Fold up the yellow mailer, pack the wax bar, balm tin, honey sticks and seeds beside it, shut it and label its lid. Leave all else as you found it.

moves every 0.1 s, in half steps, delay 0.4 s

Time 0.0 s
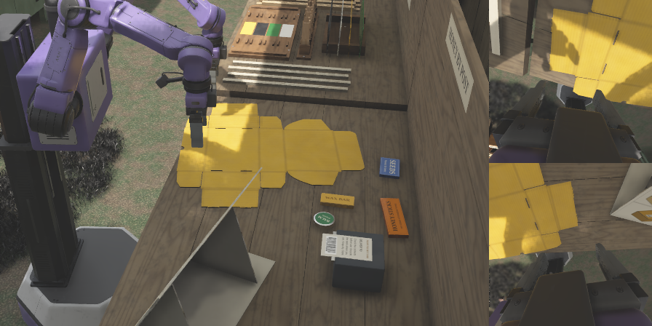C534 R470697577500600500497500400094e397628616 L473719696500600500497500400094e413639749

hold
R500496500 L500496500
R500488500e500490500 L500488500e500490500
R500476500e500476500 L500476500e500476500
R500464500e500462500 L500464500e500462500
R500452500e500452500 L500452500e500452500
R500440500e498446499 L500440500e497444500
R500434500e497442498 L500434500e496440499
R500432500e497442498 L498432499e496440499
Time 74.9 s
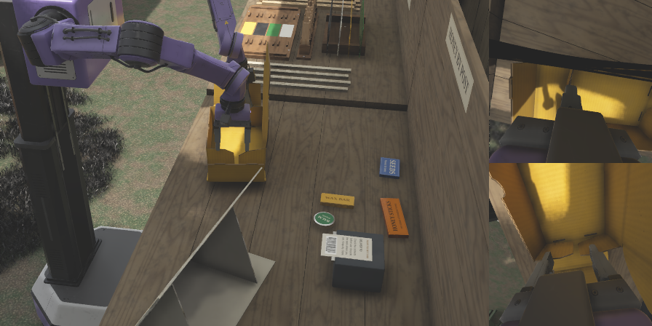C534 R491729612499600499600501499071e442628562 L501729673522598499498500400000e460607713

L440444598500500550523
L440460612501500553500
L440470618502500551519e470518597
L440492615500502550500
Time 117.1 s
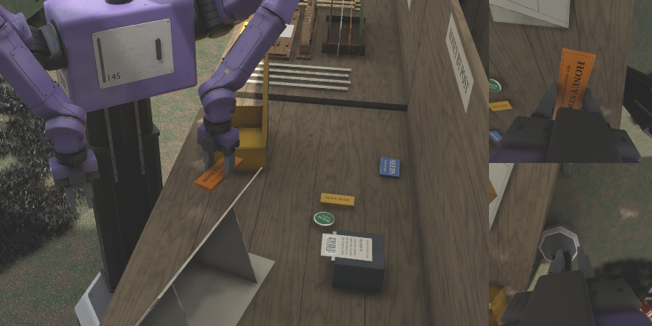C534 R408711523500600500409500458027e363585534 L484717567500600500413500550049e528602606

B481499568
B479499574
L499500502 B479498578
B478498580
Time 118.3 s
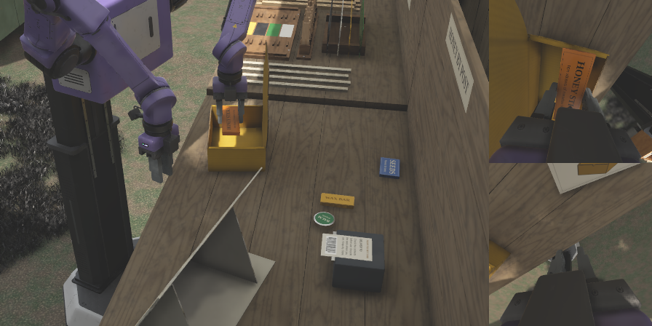C534 R452710555500600500451500413027e409585537 L487717635500600500400500490049e500602693

B492499529
L500498497 B495499519
R500502497
R500502497 L502500497
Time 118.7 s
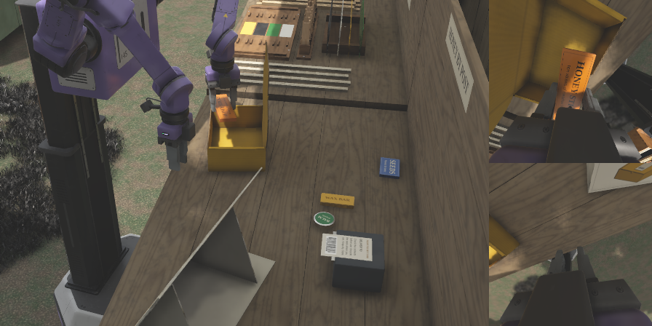C534 R458710566500600500464500407027e419585542 L482717651500600500403500475049e486602710

hold
hold
hold
hold
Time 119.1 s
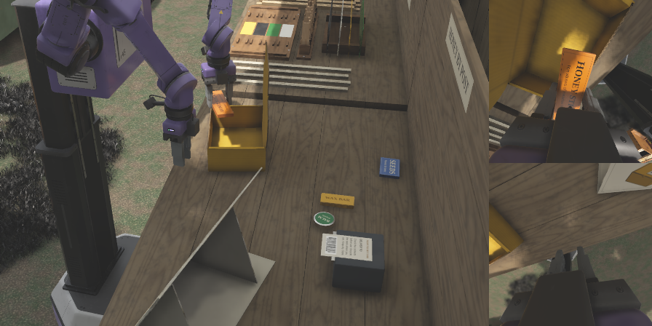C534 R460710568500600500467500406027e420585544 L480717654500600500404500472049e483602713

L512512491500520500500 B500500500
L524528481500538500500
L531552475500546500500
L529576477500542500500e538564469
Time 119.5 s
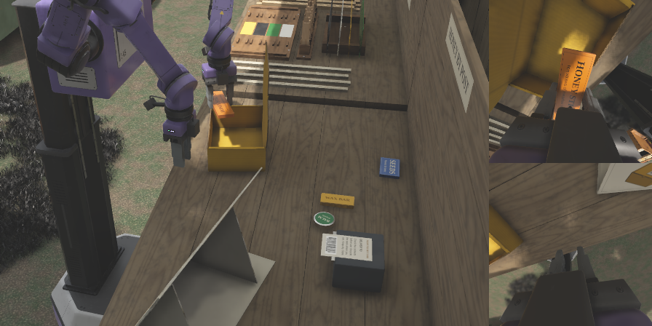C534 R460710568500600500467500405027e421585544 L480717654500600500404500472049e483602713

L519598484498530499500e540576463
L510610493e537580460
L501604498
L500590500
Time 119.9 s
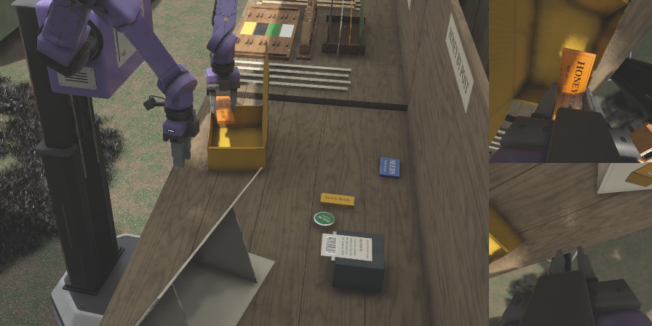C534 R460710568500600500467500406027e420585544 L484723651500600500400500492049e487608709

L497570500
L500550500500500500500
L500530500
L500514500500500500510
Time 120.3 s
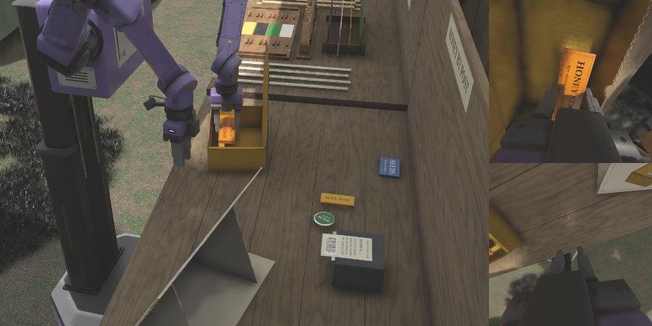C534 R460710568500600500467500406027e421585544 L486740650500600500400500500049e492620703

L499506502500500500509
hold
hold
hold
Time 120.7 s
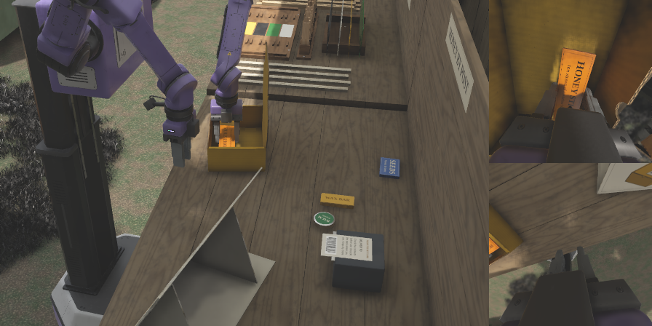C534 R460710568500600500467500406027e421585544 L486746650500600500400500500058e493625700

hold
L500452500e492470521
L501402498e479434542
L501362498e467408555
L496350495500498500500e458404556
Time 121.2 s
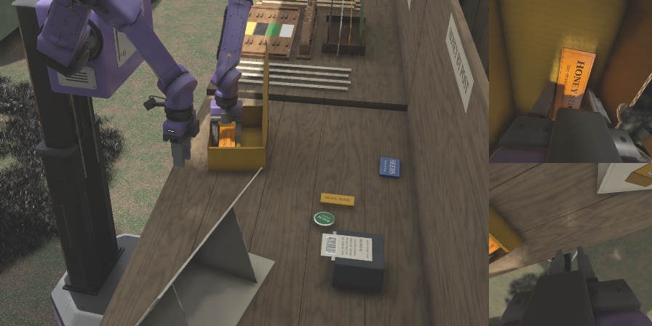C534 R460710568500600500467500406027e421585544 L485747650500600500400500500058e493625700

L489364482500490500500
L483386465502482501500
L478420452502476501500
L479450447502474501500
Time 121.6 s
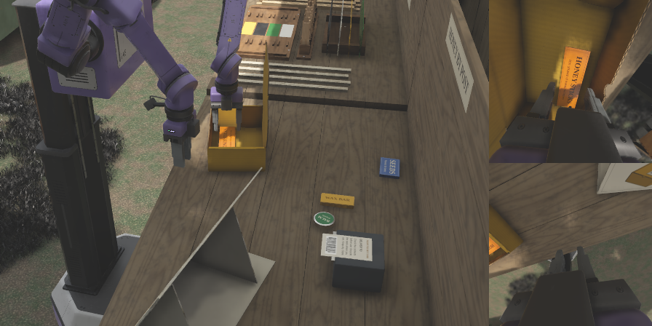C534 R460710568500600500467500406027e420585544 L486729650500600500400500499058e489613707

L483474460500480500500
hold
hold
L498498499499498502500
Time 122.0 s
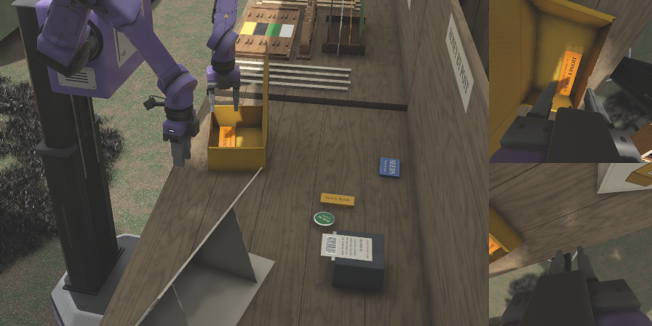C534 R460710568500600500467500406027e420585544 L483714643500600500401500488058e484603706

L500500500
hold
B500500499
B503500492
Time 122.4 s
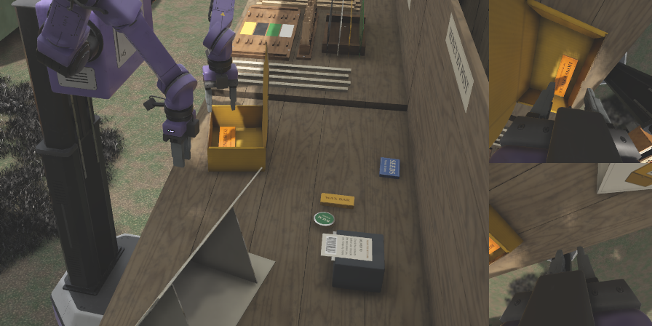C534 R460710568500600500467500406027e420585544 L482713641500600500401500483058e484602703

B508500480
L501500498 B514500466
B518499453
R502502494 L502502494 B523499442
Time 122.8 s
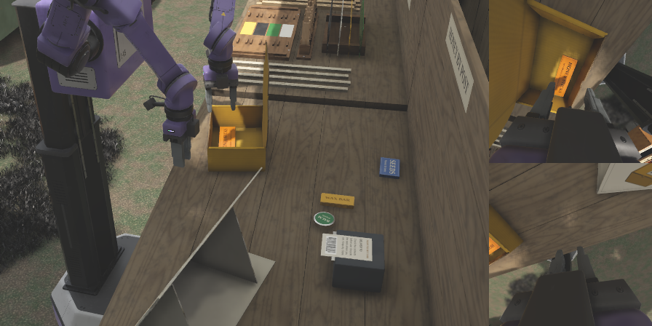C534 R459710568500600500467500406027e420585543 L482713640500600500401500484058e485602703

B526499435
B528498431
B529498426
R497500500 B529498427
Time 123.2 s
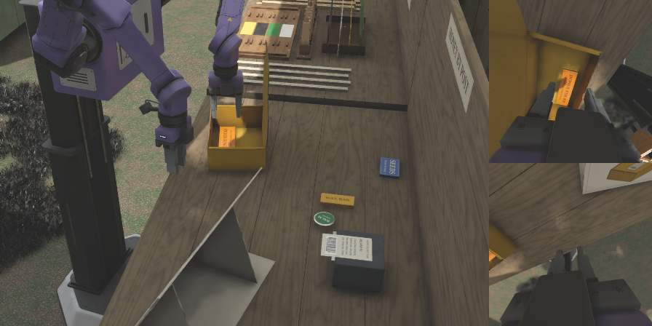C534 R455710557500600500454500411027e413585538 L488713625500600500400500498058e499602687

B527498431
B524498437
B521499447
L499498502 B517499458
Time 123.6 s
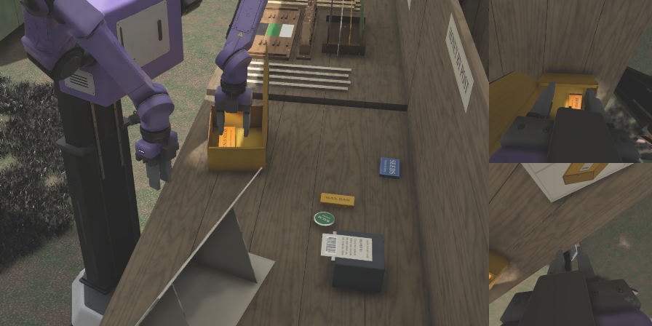C534 R446710540500600500436500423027e401585531 L492713600500600500402500519058e517602658

R500498503 B512499470
B506500483
R503498502 L499498504
hold
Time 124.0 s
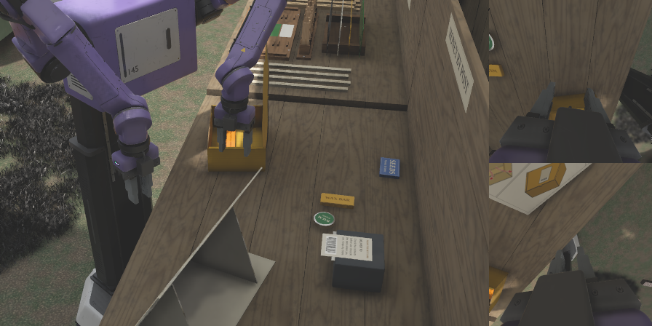C534 R437711529500600500424500435027e391585528 L492713581500600500406500535058e526602634

L499498504
hold
hold
L550496507500498500500 B500500500
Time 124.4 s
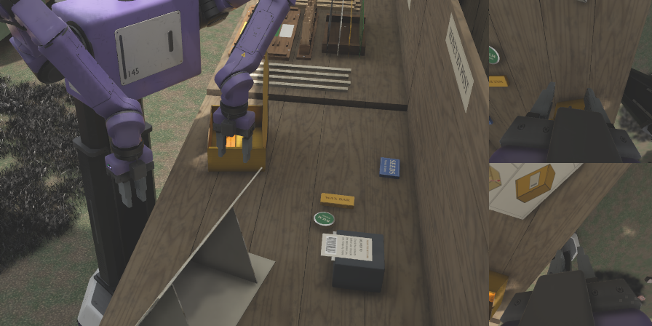C534 R435710528500600500423500437027e389585528 L492713578500600500407500537058e527602630

L599492518498496499503
L640490526e550516594
L655490533500496497500e549524601
L658496535500494497500e545530598
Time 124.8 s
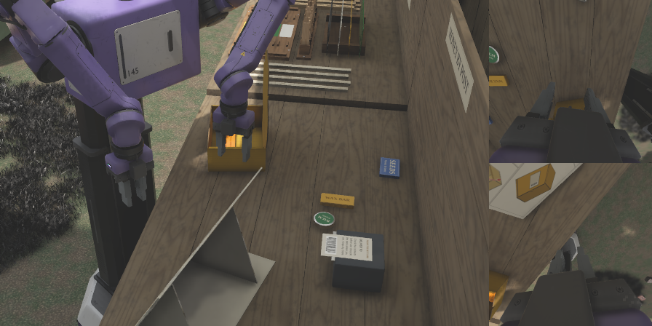C534 R435710528500600500422500437027e389585528 L493713578500600500407500537058e527602631

L659502538500494497505e537532592
L657510544500494497500e531536585
L655516550501494496500e526540579
L654522557501494496500
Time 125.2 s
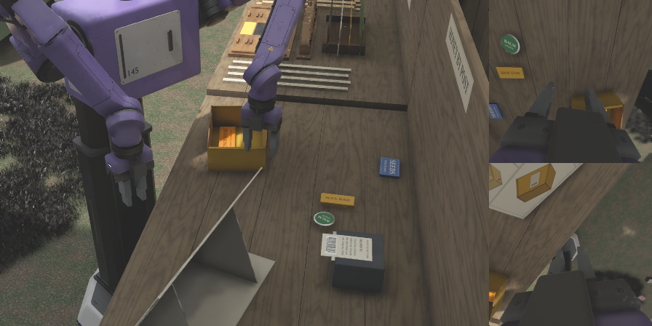C534 R436710528500600500423500437027e389585528 L516711582500600499406501535061e535605646

L653526559501494496504
L653528559500494497500
L652528557501494498500e515546544
L652528557500494497500e514548535
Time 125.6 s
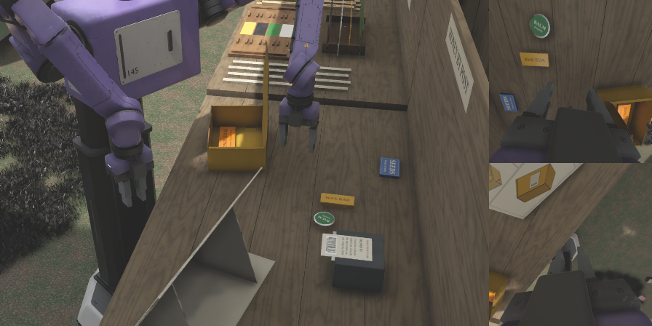C534 R435710528500600500422500437027e389585528 L540713589502600499405502532066e540611660

L653528559501494496504e513548522
L653528559e512546511
L652526557501494496500e512546497
L644524554
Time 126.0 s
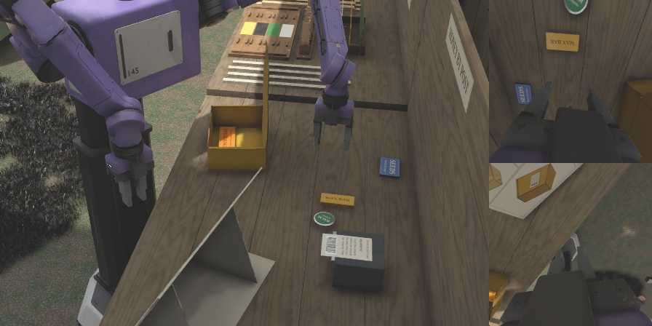C534 R435710528500600500422500437027e389585528 L564717598502600499404502529070e542618667

L633524549500494497500
L612520540
L586516531500496497500
L553508519
